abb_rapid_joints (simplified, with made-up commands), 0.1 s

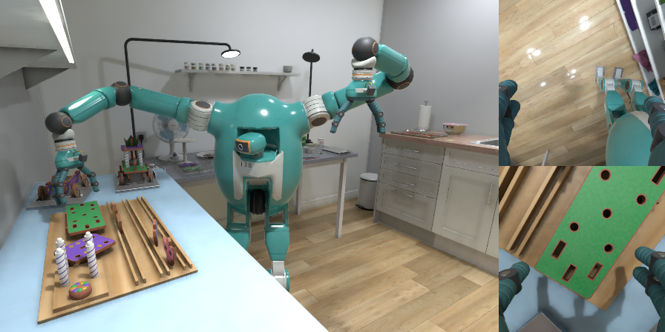R joints 81 110 -93 85 122 -69 5, 353 -591 85, 8 18 -98, 94 -35 1, 110, tips 0 -64 145, 12 62 146, -12 62 147. L joints 139 99 -99 121 -57 100 -41, 316 314 299, 0 0 -100, 0 -100 0, 126, tips 0 75 145, 12 -74 147, -12 -74 147. Torso joints 476. Base. Camera 1250 3 414, -97 -3 -25, -3 100 0
T_ROB_R: MoveAbsJ [80.6,110.2,-93.1,85.5,122.5,-68.9,4.8], v10, fine, tool0;
T_ROB_R: g_MoveTo 109.6;
T_ROB_R: Set_thumb [0.0,-64.3,145.3];
T_ROB_R: Set_index [11.5,62.3,146.5];
T_ROB_R: Set_middle [-11.5,62.4,146.5];
T_ROB_L: MoveAbsJ [138.6,99.0,-98.8,120.9,-56.9,99.8,-40.7], v10, fine, tool0;
T_ROB_L: g_MoveTo 126.1;
T_ROB_L: Set_thumb [0.0,75.1,145.4];
T_ROB_L: Set_index [11.5,-74.0,146.6];
T_ROB_L: Set_middle [-11.5,-74.0,146.6];
Set_torso [476.2];
Set_base [0.0,0.0,0.0];

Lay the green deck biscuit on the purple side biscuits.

T_ROB_R: MoveAbsJ [80.4,109.3,-92.3,87.4,120.8,-66.1,17.2], v150, fine, tool0;
T_ROB_R: g_MoveTo 109.8;
T_ROB_R: Set_thumb [0.0,-63.4,145.1];
T_ROB_R: Set_index [11.5,63.1,146.3];
T_ROB_R: Set_middle [-11.5,62.7,146.3];
